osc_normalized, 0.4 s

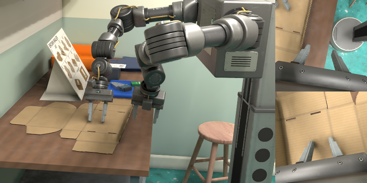R 545 -2 18, 9 44 -89, 98 -19 0, 43. L 370 174 95, 5 -37 -93, -98 16 -12, 62. Base. Camera 521 1539 653, -8 -94 -32, -100 8 4

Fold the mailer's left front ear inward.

[0.000, 0.000, 0.000, 0.000, 0.000, 0.000, 0.21, -0.001, 0.066, -0.167, -0.011, -0.018, -0.002, -0.26, 0.000, 0.000, 0.000]
